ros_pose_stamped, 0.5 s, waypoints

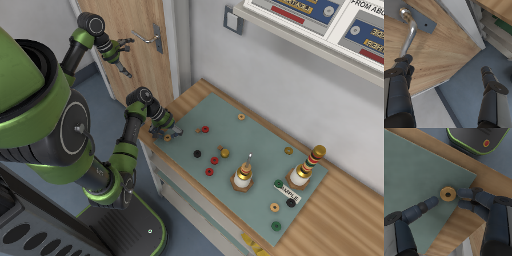R 428 -59 828, 2 -4 -100, -49 87 -5, 32, tips 0 -25 130, 12 24 131, -12 24 131. L 530 259 997, 64 10 -76, -61 -53 -59, 126, tips 0 75 145, 12 -74 147, -12 -74 147. Base. Camera 80 -552 1775, 39 39 -83, 68 -73 -2
right_pose: {position: {x: 0.4278, y: -0.0595, z: 0.8277}, orientation: {x: -0.254, y: 0.967, z: -0.024, w: 0.005}}
right_gripper: {position: 0.0316}
right_thumb: {thumb_x: 0.0000, thumb_y: -0.0248, thumb_z: 0.1295}
right_index: {index_x: 0.0115, index_y: 0.0238, index_z: 0.1312}
right_middle: {middle_x: -0.0115, middle_y: 0.0239, middle_z: 0.1310}
left_pose: {position: {x: 0.5298, y: 0.2588, z: 0.9973}, orientation: {x: -0.829, y: 0.438, z: -0.279, w: 0.207}}
left_gripper: {position: 0.1261}
left_thumb: {thumb_x: 0.0000, thumb_y: 0.0752, thumb_z: 0.1454}
left_index: {index_x: 0.0115, index_y: -0.0741, index_z: 0.1465}
left_middle: {middle_x: -0.0115, middle_y: -0.0741, middle_z: 0.1465}
base: {forward: 0.0000, left: 0.0000, turn_left: 0.000}

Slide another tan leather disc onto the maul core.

right_pose: {position: {x: 0.4277, y: -0.0594, z: 0.8155}, orientation: {x: -0.254, y: 0.967, z: -0.023, w: 0.006}}
right_gripper: {position: 0.0064}
right_thumb: {thumb_x: 0.0000, thumb_y: -0.0170, thumb_z: 0.1297}
right_index: {index_x: 0.0115, index_y: 0.0162, index_z: 0.1305}
right_middle: {middle_x: -0.0115, middle_y: 0.0160, middle_z: 0.1307}
left_pose: {position: {x: 0.5297, y: 0.2587, z: 0.9973}, orientation: {x: -0.829, y: 0.438, z: -0.279, w: 0.207}}
base: {forward: 0.0001, left: 0.0000, turn_left: 0.000}
